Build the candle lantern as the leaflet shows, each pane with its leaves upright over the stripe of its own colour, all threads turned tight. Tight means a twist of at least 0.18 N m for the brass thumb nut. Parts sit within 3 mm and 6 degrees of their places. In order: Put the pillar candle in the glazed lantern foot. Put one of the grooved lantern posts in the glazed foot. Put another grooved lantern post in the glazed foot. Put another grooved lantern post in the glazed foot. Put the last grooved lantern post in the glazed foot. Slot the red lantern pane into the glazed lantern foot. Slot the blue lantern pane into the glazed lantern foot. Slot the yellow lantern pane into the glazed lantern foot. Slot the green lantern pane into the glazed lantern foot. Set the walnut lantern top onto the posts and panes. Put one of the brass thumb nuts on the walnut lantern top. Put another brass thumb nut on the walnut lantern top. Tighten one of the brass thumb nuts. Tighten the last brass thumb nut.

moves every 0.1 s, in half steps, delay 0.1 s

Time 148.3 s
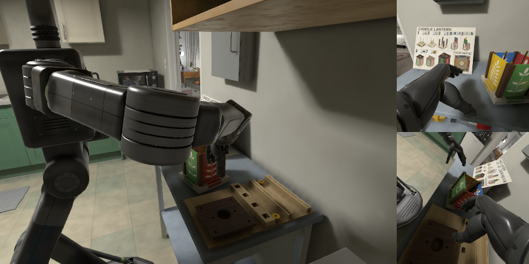C520 R514587412500600501472499596067t515505625i524588626m506587625r490540566l479539560e488519323 L458603492564571472437529428096t515512623i521394624m504394625r487393622l472396602e333582483

R509608491e513540527
R503596498499496498500
R500570500
R498544501
R499520503
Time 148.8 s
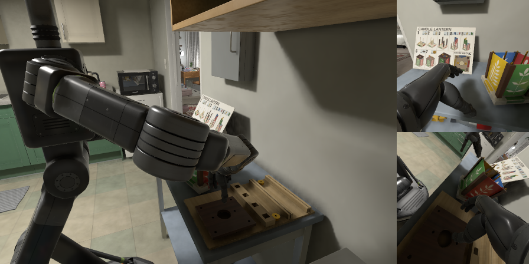C520 R516610410500600501464500593067t515505625i524588626m506587625r490540566l479539560e490528329 L458603492564571472437528428096t515512623i521394624m504394625r487393622l472396602e333582483

hold
hold
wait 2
R500504500
R500510500
R499524503498498501500
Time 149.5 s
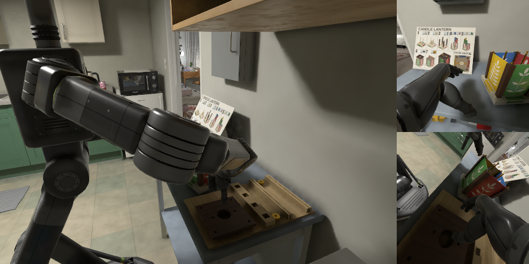C520 R516612410501600501464500593067t515505625i524588626m506587625r490540566l479539560e490530330 L458603492564571472437529428096t515512623i521394624m504394625r487393622l472396602e333582483

R497532504
R497538504
R499538503
R499528503
R499518503
